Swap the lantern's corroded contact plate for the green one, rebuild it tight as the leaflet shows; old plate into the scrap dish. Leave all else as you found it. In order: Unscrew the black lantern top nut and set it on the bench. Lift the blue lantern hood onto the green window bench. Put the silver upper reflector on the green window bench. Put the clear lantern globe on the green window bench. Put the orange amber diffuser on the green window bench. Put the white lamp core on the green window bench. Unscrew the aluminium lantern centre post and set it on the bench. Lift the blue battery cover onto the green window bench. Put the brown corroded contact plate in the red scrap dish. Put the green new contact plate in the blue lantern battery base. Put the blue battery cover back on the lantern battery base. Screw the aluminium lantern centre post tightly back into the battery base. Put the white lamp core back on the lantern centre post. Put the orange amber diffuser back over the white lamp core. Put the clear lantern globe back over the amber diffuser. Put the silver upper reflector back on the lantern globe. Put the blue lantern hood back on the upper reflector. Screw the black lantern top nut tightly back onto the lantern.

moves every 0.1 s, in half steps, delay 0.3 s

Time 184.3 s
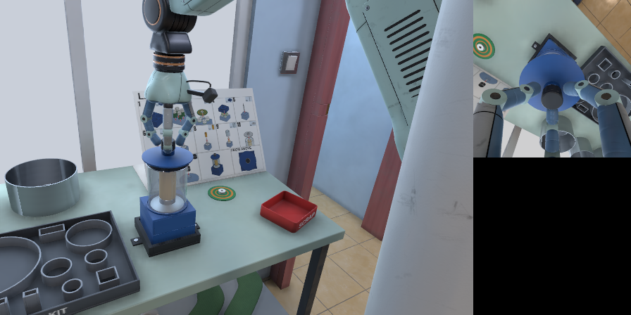C525 R470564406500600500410500456036t500474646i523513646m478513646e529472350

R500500500500618498500
R500500500500616500500
R500500500500618500500
R500500500500620500500
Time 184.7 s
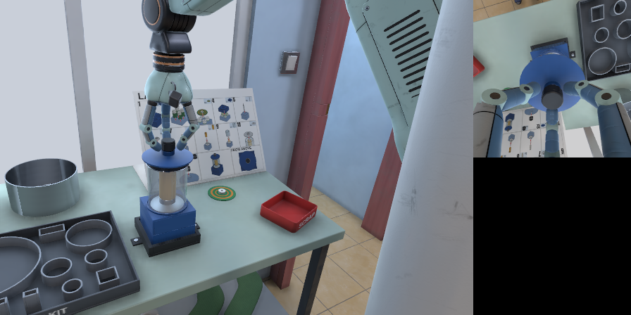C525 R470564406501600500410501543037t500474646i523513646m477513646e529472351

R500500500500618500500
R500500500500618500500
R500500500502618500500
R500500500502616500500
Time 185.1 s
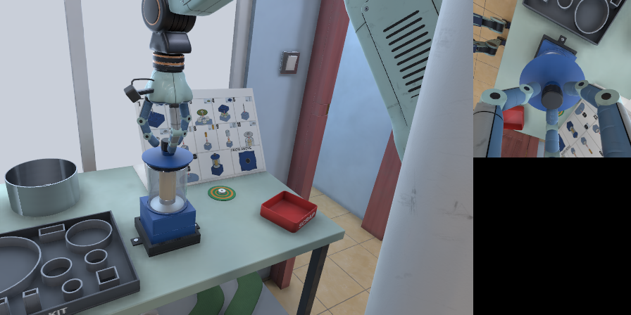C525 R470564406500600500477500597037t500474646i523513646m477513646e529472351

R500500500500618500500
R500500500500616500500
R500500500500620500500
R500500500500620500500
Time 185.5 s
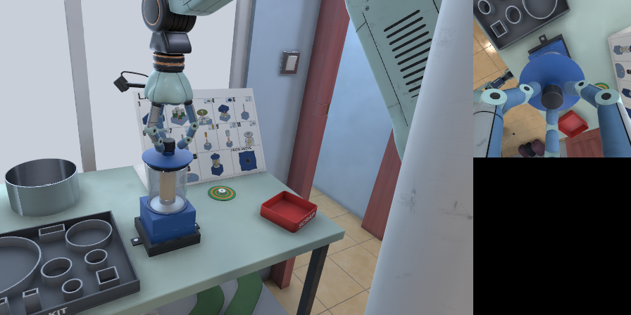C525 R470564406500600500561500579037t500474646i523513646m477513646e529472351

R500500500500616500500t500504500i496498500m504498500
R500500500500618498500
R500500500500612498500t500504500i496498500m504498500
R500500500502570500500t500504500i496498500m504498500
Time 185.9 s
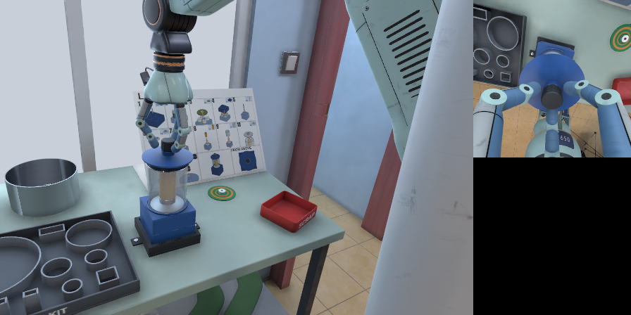C525 R470564406500600500600500502035t500474646i522513646m478513646e529472351

R500500500502524500500t500504500i496498500m504497500
R500500500500504500500t500499500i496498500m499500500
Rt500502499i497498499m503498499
R500500500500490500500t500507497i492495496m509495496
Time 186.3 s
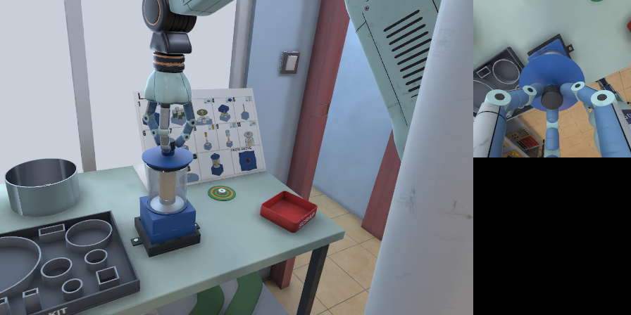C525 R470564406500600500586500450026t500479647i518510647m482511647e529472350

R500500500500450500500t500511496i489493494m513492494
R500500500500406500500
R500500500500384500500i489493494m513493494
R500500500500382500500t500511496i487492493m514493493
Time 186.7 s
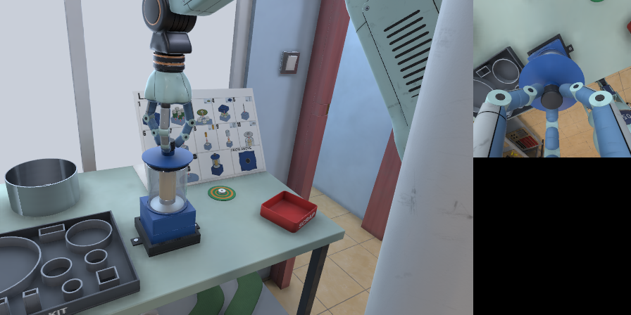C525 R470564406500600500597500474024t500480646i517510646m482510647e529472351

R500500500498382500500t500512495i485491492m516492492
R500500500498382500500t500512494i485491491m516491491
R500500500500384502500
R500500500500382502500
